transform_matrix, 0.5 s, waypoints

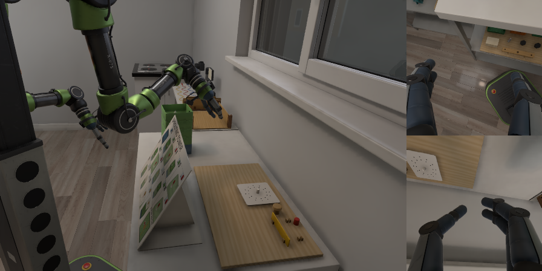R 501 -405 1143, 38 -38 -84, 57 81 -11, 25, tips 0 -21 145, 12 21 146, -12 20 146. L 360 131 947, 51 -19 -84, -60 -77 -19, 126, tips 0 75 145, 12 -74 147, -12 -74 147. Base. Camera -433 -860 1513, 80 44 -41, 50 -86 5
right matrix: -0.727 0.573 0.378 0.501 0.440 0.812 -0.384 -0.405 -0.527 -0.113 -0.842 1.143; gripper: 0.025; thumb: 0.000 -0.021 0.145; index: 0.012 0.021 0.146; middle: -0.012 0.020 0.146
left matrix: 0.615 -0.604 0.506 0.360 -0.605 -0.774 -0.188 0.131 0.505 -0.191 -0.842 0.947; gripper: 0.126; thumb: 0.000 0.075 0.145; index: 0.012 -0.074 0.147; middle: -0.012 -0.074 0.147
base: 0.000 0.000 0.000

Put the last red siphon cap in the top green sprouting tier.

right matrix: -0.201 0.858 0.473 0.480 0.813 0.415 -0.408 -0.515 -0.546 0.303 -0.781 1.118
left matrix: 0.615 -0.604 0.506 0.360 -0.605 -0.774 -0.188 0.131 0.505 -0.190 -0.842 0.947
base: 0.000 0.000 0.001
